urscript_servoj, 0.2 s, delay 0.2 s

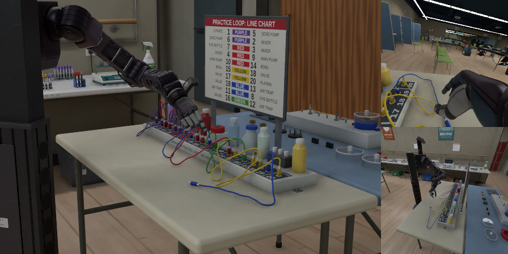R joints 53 19 118 115 -34 -42 17, 27 -609 169, 9 -54 -84, -92 -37 14, 14, tips 12 21 104, 12 58 105, 5 36 62, -8 34 56, -18 33 50. Torso joints 706. Base. Camera -1453 -1005 526, 93 28 -22, 28 -96 0
servoj([0.9206, 0.3370, 2.0615, 2.0068, -0.5866, -0.7293, 0.2910])
rq_move(211)
set_thumb([0.012, 0.021, 0.104])
set_index([0.012, 0.058, 0.105])
set_middle([0.005, 0.036, 0.062])
set_ring([-0.008, 0.034, 0.056])
set_little([-0.018, 0.033, 0.050])
set_torso([0.706])
set_base([0.000, 0.000, 0.0000])

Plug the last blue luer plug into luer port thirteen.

servoj([1.1960, 0.6523, 2.1785, 1.7141, -1.5550, -0.5822, 0.9029])
set_thumb([0.013, 0.021, 0.104])
set_middle([0.005, 0.037, 0.063])
